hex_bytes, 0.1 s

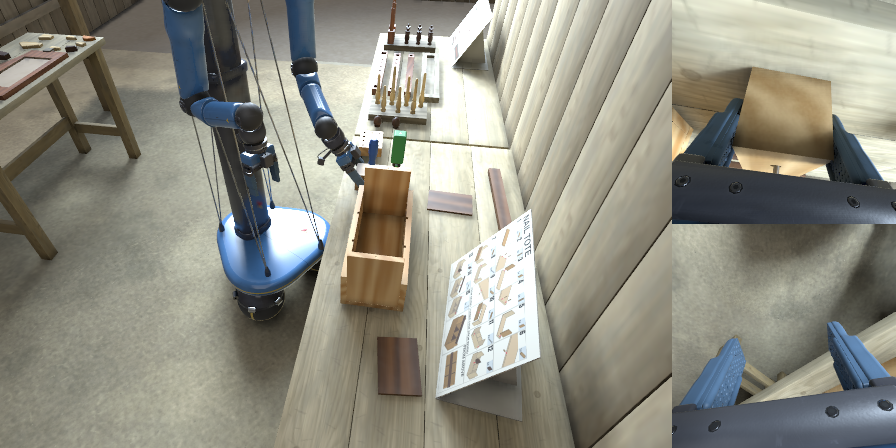R -222 833 1038, 9 99 -9, 64 1 77, 80. L 88 952 1232, 56 82 -9, 16 0 99, 74. Base. Camera 993, 0 69 72, 100 1 0

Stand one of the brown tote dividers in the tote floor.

80080080080080080025F7F584480880080080050C800800800
